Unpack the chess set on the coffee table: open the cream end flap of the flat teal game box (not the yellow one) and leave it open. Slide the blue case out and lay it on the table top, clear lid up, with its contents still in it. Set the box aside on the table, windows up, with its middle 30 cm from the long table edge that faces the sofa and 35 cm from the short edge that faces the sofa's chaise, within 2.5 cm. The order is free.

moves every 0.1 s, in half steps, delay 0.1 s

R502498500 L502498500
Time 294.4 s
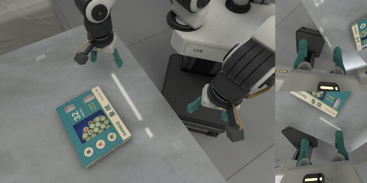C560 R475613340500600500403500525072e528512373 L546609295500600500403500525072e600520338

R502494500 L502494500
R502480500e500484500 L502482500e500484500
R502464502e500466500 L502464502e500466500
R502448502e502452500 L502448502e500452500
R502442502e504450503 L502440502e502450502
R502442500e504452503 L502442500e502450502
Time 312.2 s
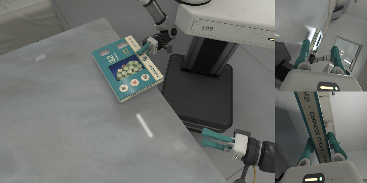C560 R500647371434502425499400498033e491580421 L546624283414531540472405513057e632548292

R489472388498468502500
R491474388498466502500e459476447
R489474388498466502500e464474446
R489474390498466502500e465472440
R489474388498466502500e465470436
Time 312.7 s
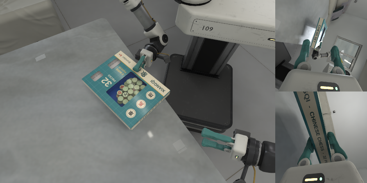C560 R497641344455501411499400499033e481573407 L546624283414531540472405513057e632548292

R491474390498466502500e469468437
R490474394498468500500e476470436
R490476402498470500500e481472441
R493480421498476502500
R494486446498484502500
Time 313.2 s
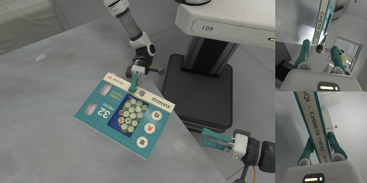C560 R495636321478501402500400499033e476567395 L546624283414531540472405513057e632548292

R497492473
hold
R500496500
hold
hold
R502498500496500499500 L491504506e502510500
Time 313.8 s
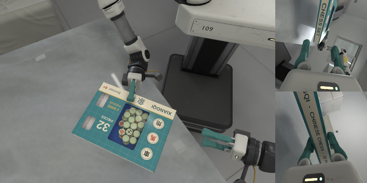C560 R494635314485501401500400499033e475565391 L546624283414531540472405513057e632548292

L477510514e500526498
L459520525502498500500
L443526530
L436532535502496500500
L436530535
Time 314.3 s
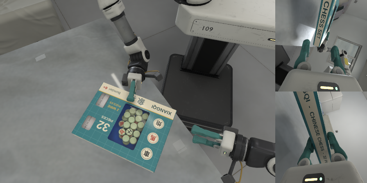C560 R494635314485500401500400500033e475565391 L537629288413531540472405512057e628556292

L448524529
L463518521
L481508513
L493502507
hold
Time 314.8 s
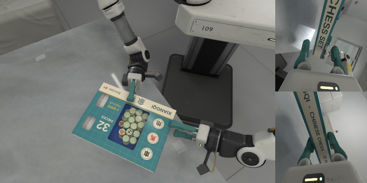C560 R494635314485500401500400500033e475565391 L527634293413530539472405511057e623561292

L502498500
hold
L500498502500500502495
L493500503
L485502505502500502492
L478504506
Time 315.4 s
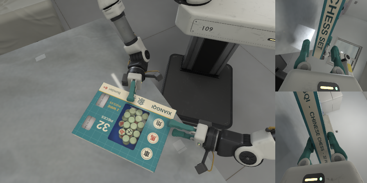C560 R494635314485500401500400500033e475565391 L525634293413530539472405511053e622562292

L478506508502500502495
L482504507
L489502506
L495500503
hold
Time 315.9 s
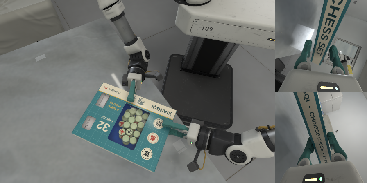C560 R494635314485500401500400500033e475565391 L521635294412529539473404510048e619565293

hold
L502498500500500500483
hold
hold
hold
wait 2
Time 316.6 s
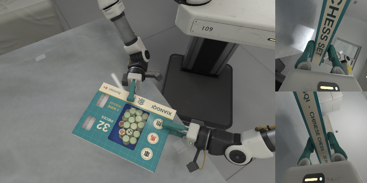C560 R494635314485500401500400500033e475565391 L521635294412529539473404510035e619565293

L502498500499500496493
L504498499494500489504
L506498499490500480500
L506498499487500473500
R500494502 L506498499487500471500
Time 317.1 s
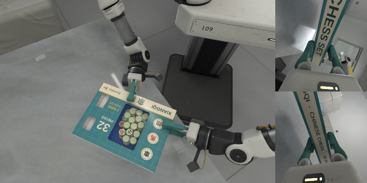C560 R494635314485500401499400500033e475566391 L522635294414535538467406513036e618559292

R500494502499500504500 L506500499485500471500
L507500497486502469506
L509502498484502468500
L504496499487502473500
L504498501487502473500
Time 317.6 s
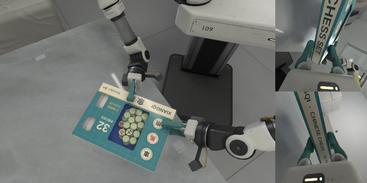C560 R494635314485499401499400501033e475566391 L523635294424555534449417520038e612547294

L504496499487502473500
L504496501485500473500
L504496501488500477490
hold
hold
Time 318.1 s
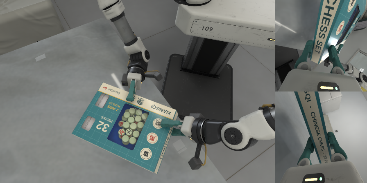C560 R494635314485499401499400501033e475565391 L523634293435571529435429527042e604538298

hold
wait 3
L502500502497500495512
hold
hold
hold
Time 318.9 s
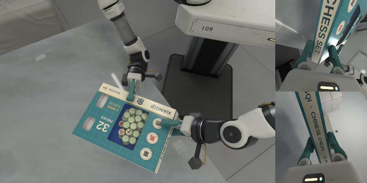C560 R494635314485500401499400501033e475565391 L523634293436571529434430527042e604538298

hold
hold
L500496502501502504500
L498494502506502513500
L497490504512500525500
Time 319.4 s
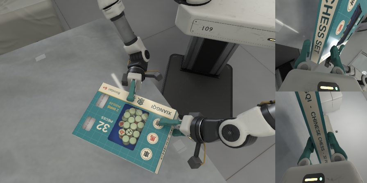C560 R494635314485500401500400500033e475565391 L523634294437572529434430528054e604538298

L498486502515500529500
L502478500516500534500
L504472499514500531500
L509466498512498531500
L509460496511498527500
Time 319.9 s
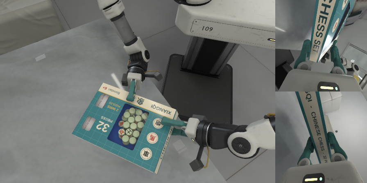C560 R494634314485499401499400501033e475565391 L523631294423552536451415519054e614547293

L509456496510500522500
L504452499508500514500
L500448502
L497444504
L497440504
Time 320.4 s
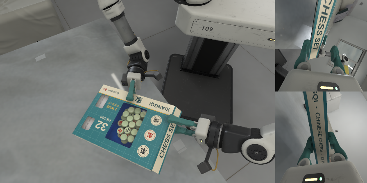C560 R494634314484498401497400502035e475566392 L525620292416539538464408513055e623545292

L497438504e500452508
L497450506
hold
hold
L502498500
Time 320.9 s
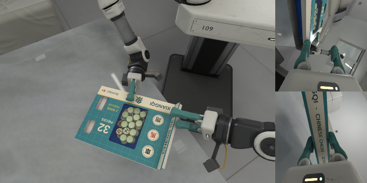C560 R494635314485500401500400500034e475565391 L524610292416538538464408513054e623538294

hold
hold
R509506506499506504500 L510490500500500502507
R516514511501514506500 L521482498500500502513
R524524515500524508500 L536468493
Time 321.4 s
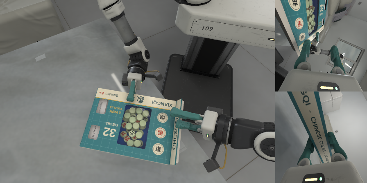C560 R495636315483500402502400499033e476568392 L525609292416537538465407513054e625537294

R529530520502528511500 L547458489500500500518
R531534520504530513500 L554452486
R532534523503530515500 L553452488
R531532520501530515500 L545460490500502500500
R530534522501530515500 L532470494
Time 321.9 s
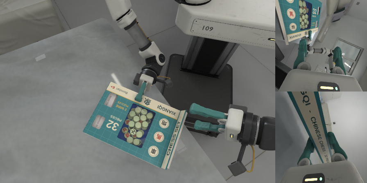C560 R501644319460500409511401495033e482584395 L536600289415538538465407513072e633527297

R530534522504530513500e546572513 L517484497
R532534523504530513500
R532534523504530513500
R531532520503528515500
R528522514507524516500
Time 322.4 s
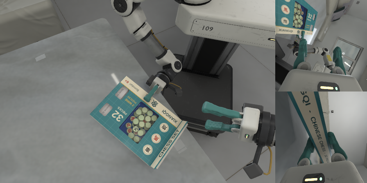C560 R508652324438498421520403487033e494601397 L539597288416538539465407513072e634526298

R525508507511520516500
R521490498517512519500
R516478491519504520500e482494448
R510472492519500518500e455472396
R502472498517498516500e453462387
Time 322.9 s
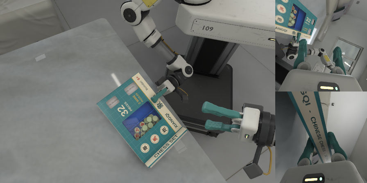C560 R513652325430498429531409472033e494603387 L539597288416538539465407513072e634526298

R487470514
R476468532e470464496
R467470543499500504500e473468535
R465470546e476468550
R465472544498502502500e479466557
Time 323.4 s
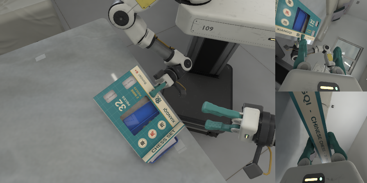C560 R509646330431498428536413467033e487594385 L539597288416538539465407513072e634526298

R465474544e484464560
R467484545496500497500e492470562
R467496545493500495500e498476561
R469512543487500491500e507488558
R470524541485502491500e516498556
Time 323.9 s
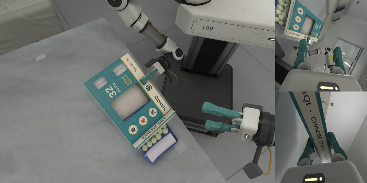C560 R500642340430498428534411470033e485588399 L539597288416538539465407513072e634526298

R470532541484502489500e522504555
R470534541484500487500e525504552
R470536539484500487500e519506536
R472540537484500487500e517510519
R475540536484500489500
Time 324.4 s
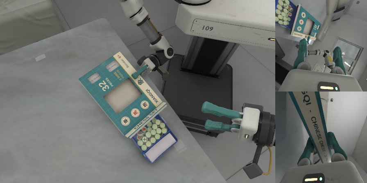C560 R493651350430495429525405482033e490589409 L539597288416538539465407513072e634526298

R473538535486500489500
R470532539488502488500
R467526543490502486500
R465518546494502487500
R463510546496502489500
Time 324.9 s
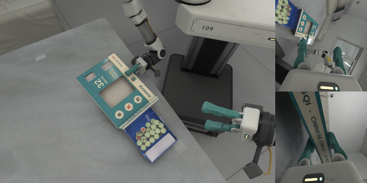C560 R486659359429496429514401491033e492590411 L539597288416538539465407513072e634526298

R468504541
R475500534499502496500
R486498522
R494498509500500500500
hold
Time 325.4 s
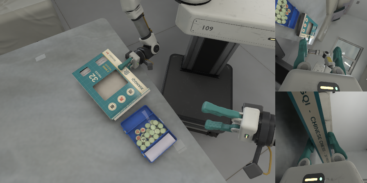C560 R480661367428499430509401493033e491587413 L539597288416538539465407513072e634526298

hold
R490486498
R474474495500502500500e486472508
R447464492500504498500e480456508
R425466490499510496500
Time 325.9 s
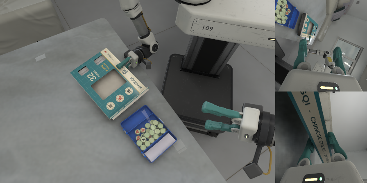C560 R476658366428499431509401492033e489583414 L539597288416538539465407513072e634526298

R403474485500516492500
R391488483498520489500
R387496484498522487500
R385500486498524487500e488484489
R385500486498524487500e490488490
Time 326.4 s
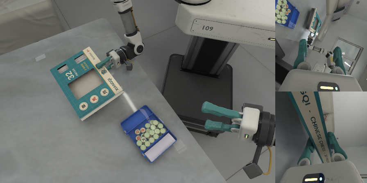C560 R452654363419504441500400492033e484576411 L539597288416538539465407513072e634526298

R385500484498524487500e490494486
R391502485500524488500e490496480
R403506487500522490500
R428516492500516492500
R456526496499510494500
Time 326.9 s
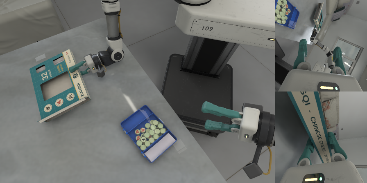C560 R426656359411512457490401494033e482576406 L539597288416538539465407513072e634526298

R482526499
R494522499500502498539
hold
R502504502
hold
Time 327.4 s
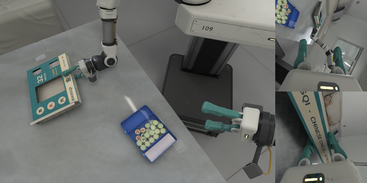C560 R422661358410514459487401494033e482580404 L539597288416538539465407513072e634526298

hold
hold
hold
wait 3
R506498501503500493500
R509500504507500483500
